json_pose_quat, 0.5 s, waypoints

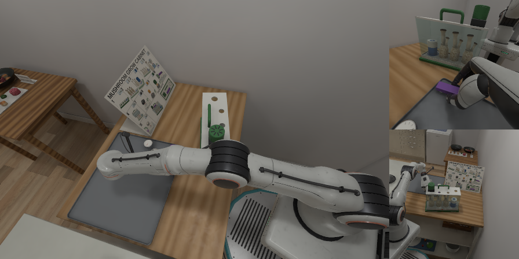R 662 75 33, 13 -47 -87, -85 -51 14, 14, tips 22 40 177, 22 91 178, 9 61 105, -14 57 94, -30 56 85. Base. Camera 341 312 791, 34 -46 -82, -83 -55 -4
{"arm": {"position": [0.662, 0.075, 0.033], "rotation": [0.178, 0.850, -0.463, 0.176], "gripper": 0.014, "thumb": [0.022, 0.040, 0.177], "index": [0.022, 0.091, 0.178], "middle": [0.009, 0.061, 0.105], "ring": [-0.014, 0.057, 0.094], "little": [-0.030, 0.056, 0.085]}, "base": [0.000, 0.000, 0.000]}

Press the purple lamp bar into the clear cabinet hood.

{"arm": {"position": [0.662, 0.075, 0.032], "gripper": 0.000, "thumb": [0.022, 0.057, 0.173], "index": [0.024, 0.074, 0.174], "middle": [0.009, 0.062, 0.100], "ring": [-0.014, 0.057, 0.090], "little": [-0.029, 0.056, 0.081]}}
